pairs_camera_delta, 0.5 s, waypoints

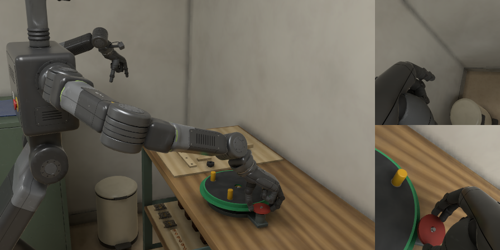R 213 232 1125, 0 94 33, 99 -3 11, 44, tips 15 17 124, 24 76 126, 6 75 125, -10 43 56, -22 42 51. L -323 -225 1865, -2 94 35, -49 29 -82, 72, tips 15 12 123, 16 -106 124, 6 -44 74, -10 -40 66, -21 -39 59. Base. Camera 668, 3 -94 -35

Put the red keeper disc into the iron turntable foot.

R: position x=+0 y=+8 z=+2 rotation rx=+0.0 ry=+0.1 rz=-0.1 grip=-15 thumb thumb_x=+0 thumb_y=+7 thumb_z=-1 index index_x=+0 index_y=-4 index_z=-1 middle middle_x=+0 middle_y=-4 middle_z=-1 ring ring_x=+0 ring_y=+0 ring_z=+0 little little_x=+1 little_y=+0 little_z=+0 | L: position x=+0 y=+0 z=+0 thumb thumb_x=+0 thumb_y=+0 thumb_z=+1 index index_x=-1 index_y=-1 index_z=+0 middle middle_x=+0 middle_y=+0 middle_z=+0 ring ring_x=+0 ring_y=+0 ring_z=+0 little little_x=+0 little_y=+0 little_z=+0 | base forward=+0 left=+0 turn_left=+0.0
